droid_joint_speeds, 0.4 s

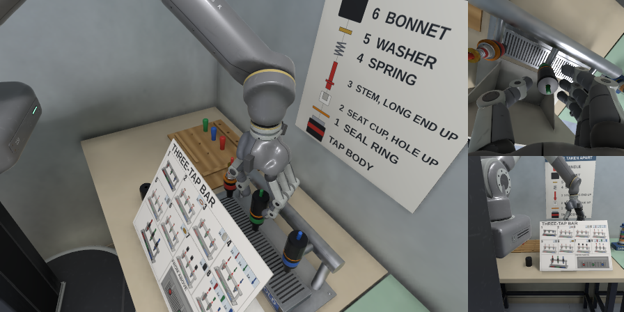R joints -3 47 -29 88 -140 -56 -149, 665 -185 217, 5 -5 -100, 65 -75 7, 52, tips 0 -39 176, 30 36 178, 0 37 178, -30 36 178. Torso joints 885. Camera 473 -584 703, 22 73 -65, 97 -24 6

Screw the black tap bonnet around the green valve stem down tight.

[0.08, -0.03, 0.10, 0.02, -0.07, 0.05, -0.49, 0.66, 0.000, 0.000, 0.000, 0.000, 0.000, 0.000, 0.000, 0.000, 0.000, 0.000, 0.000, 0.000, 0.000]
